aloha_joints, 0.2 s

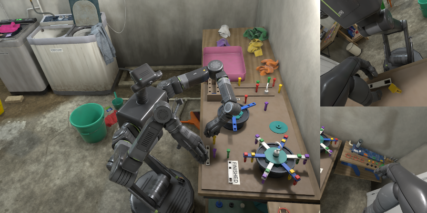R joints 124 47 -63 91 -93 113 -137, 433 -260 500, 0 0 -100, 100 0 0, 96, tips 15 -12 123, 21 106 124, 4 106 125, -13 107 122, -28 104 102. L joints 108 47 -112 104 136 -78 -96, 355 168 136, 1 0 -100, 78 62 0, 33, tips 15 -23 124, 23 -70 125, 6 -71 125, -10 -40 66, -22 -39 60. Torso joints 282. Base. Camera 749 -856 1352, -44 61 -66, 86 50 -12
[1.893, 0.819, -1.961, 1.816, 2.367, -1.360, -1.676, 0.34, 0.015, -0.023, 0.124, 0.023, -0.070, 0.125, 0.006, -0.071, 0.125, -0.010, -0.040, 0.066, -0.022, -0.039, 0.060, 2.169, 0.818, -1.107, 1.591, -1.631, 1.965, -2.395, 1.00, 0.015, -0.012, 0.123, 0.021, 0.106, 0.124, 0.004, 0.106, 0.125, -0.013, 0.107, 0.122, -0.028, 0.104, 0.102, 0.282, 0.000, 0.000, 0.000]

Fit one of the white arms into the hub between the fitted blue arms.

[1.822, 0.662, -1.949, 1.793, 2.335, -1.369, -1.773, 0.34, 0.015, -0.022, 0.124, 0.023, -0.070, 0.125, 0.006, -0.071, 0.125, -0.010, -0.040, 0.066, -0.021, -0.039, 0.060, 2.167, 0.819, -1.107, 1.594, -1.631, 1.964, -2.392, 1.00, 0.015, -0.012, 0.123, 0.021, 0.106, 0.124, 0.004, 0.106, 0.125, -0.013, 0.107, 0.122, -0.028, 0.104, 0.102, 0.283, 0.000, 0.000, 0.000]
